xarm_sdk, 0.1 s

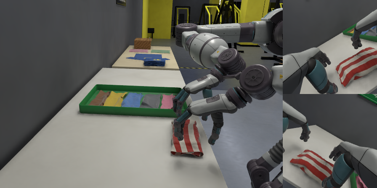R 546 240 92, 12 10 -99, 99 7 12, 81, tips 21 7 153, 30 109 154, 6 109 155. L 552 421 92, 13 -11 -99, -99 6 -13, 80, tips 21 -8 154, 30 -108 155, 6 -108 154. Base. Camera 681 1133 465, 7 -95 -32, -100 -8 2
right.set_servo_cartesian([545.8, 240.2, 91.9, 172.8, -5.4, 94.8])
right.set_gripper_position(582)
right.move_thumb(21.1, 7.2, 153.4)
right.move_index(29.7, 109.1, 154.4)
right.move_middle(5.9, 108.9, 154.7)
left.set_servo_cartesian([551.9, 421.2, 92.5, -172.3, -5.6, -94.4])
left.set_gripper_position(568)
left.move_thumb(21.3, -8.4, 153.5)
left.move_index(29.9, -108.3, 154.8)
left.move_middle(5.8, -108.5, 154.4)
base.move(0.0, 0.0, 0.0)

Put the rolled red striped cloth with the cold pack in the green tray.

right.set_servo_cartesian([548.4, 236.4, 92.0, 175.3, -7.4, 94.9])
right.set_gripper_position(719)
right.move_thumb(21.1, -3.8, 153.4)
right.move_index(29.7, 120.1, 154.4)
right.move_middle(5.9, 119.9, 154.7)
left.set_servo_cartesian([554.7, 409.6, 92.6, -174.8, -7.2, -95.1])
left.set_gripper_position(713)
left.move_thumb(21.3, 3.7, 153.5)
left.move_index(29.9, -119.3, 154.8)
left.move_middle(5.8, -119.5, 154.4)
base.move(0.1, -0.1, 0.0)
